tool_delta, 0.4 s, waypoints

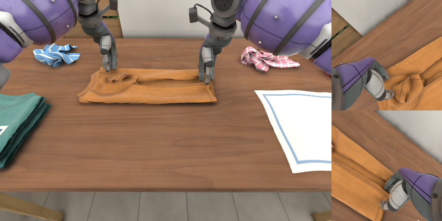R 125 306 404, 0 90 -44, 0 44 90, 35, tips 15 22 124, 21 72 126, 4 72 125, -13 72 122. L -188 299 460, 1 90 -44, 0 -44 -90, 34, tips 15 -22 124, 21 -72 126, 4 -71 125, -12 -72 121. Base. Head 0 49. Camera 349, 0 75 66, 100 0 0

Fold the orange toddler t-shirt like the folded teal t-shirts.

R518474452468500500501t500500500i500500500m500500500r500500500 L486523459532493519501t500500500i501499500m500500500r500500500 B500500500
